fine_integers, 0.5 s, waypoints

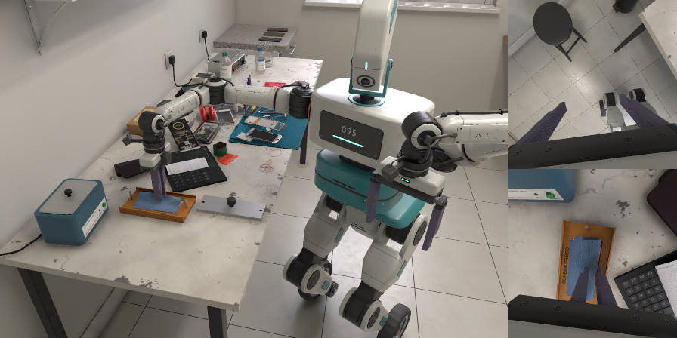R 504 -466 34, 6 4 -100, -87 -48 -7, 16. L 351 267 210, 0 0 -100, 0 -100 0, 128. Base. Camera 1107 525 854, -61 -57 -54, -68 73 -1
50446,-46629,3376,-26519,15637,-504,1625,35058,26701,21007,31413,23,13,12800,0,0,0

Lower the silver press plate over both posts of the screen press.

50046,-46517,6731,-26517,15647,-503,5189,35058,26702,21007,31413,23,13,12800,15,-1,1
